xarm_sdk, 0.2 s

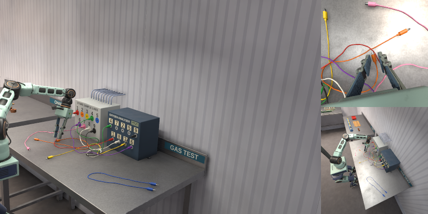R 484 193 47, -35 -8 -93, -25 97 1, 26. Base. Camera -485 -1447 741, 75 62 -24, 65 -76 8
arm.set_servo_cartesian([483.7, 193.3, 46.9, 179.4, -21.3, -165.1])
arm.set_gripper_position(162)
base.move(0.0, 0.0, 0.0)

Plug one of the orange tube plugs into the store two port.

arm.set_servo_cartesian([489.6, 193.7, 44.7, 179.3, -21.0, -165.0])
base.move(0.0, 0.1, 0.0)
